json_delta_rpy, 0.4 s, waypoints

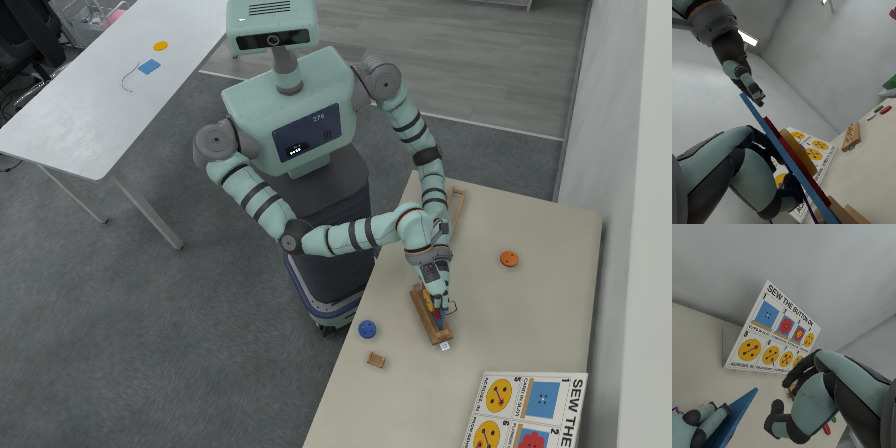R 604 66 221, 17 -3 -98, 97 -16 18, 10, tips 14 23 90, 14 55 92, 5 37 62. L 587 99 112, 66 -39 -64, -61 22 -76, 7, tips 14 -25 90, 15 -53 91, 6 -36 60. Base. Camera 878 -208 1149, -52 15 -84, 45 89 -12

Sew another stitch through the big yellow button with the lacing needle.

{"right": {"position": {"x": 0.1, "y": -0.1, "z": 0.0}, "thumb": {"thumb_x": 0.1, "thumb_y": -0.2, "thumb_z": 0.0}, "index": {"index_x": 0.0, "index_y": -0.1, "index_z": -0.1}, "middle": {"middle_x": 0.0, "middle_y": 0.1, "middle_z": 0.1}}, "left": {"position": {"x": -3.0, "y": 2.0, "z": 2.2}, "grip": 0.11, "thumb": {"thumb_x": 0.1, "thumb_y": 0.9, "thumb_z": 0.1}, "index": {"index_x": 0.0, "index_y": -1.1, "index_z": 0.0}, "middle": {"middle_x": 0.0, "middle_y": -0.6, "middle_z": 2.1}}}
